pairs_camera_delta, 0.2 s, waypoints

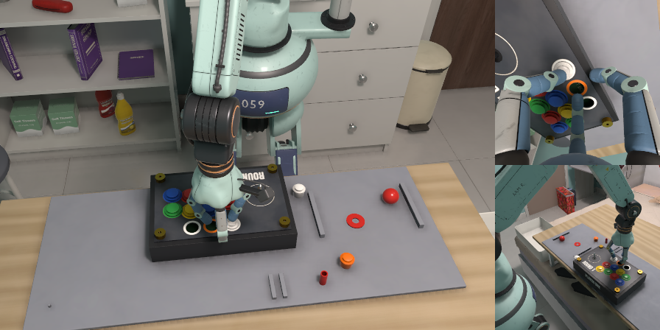R -50 108 918, 2 71 70, -80 43 -42, 37, tips 0 -25 145, 23 14 147, -24 14 147. Base. Camera 1583, 1 -71 -70

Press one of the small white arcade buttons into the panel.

position x=+4 y=-4 z=-7 rotation rx=-0.7 ry=-1.0 rz=+1.1 grip=+4 thumb thumb_x=+0 thumb_y=-5 thumb_z=+4 index index_x=-1 index_y=-1 index_z=+0 middle middle_x=+0 middle_y=+0 middle_z=+0 | base forward=+0 left=+0 turn_left=+0.0
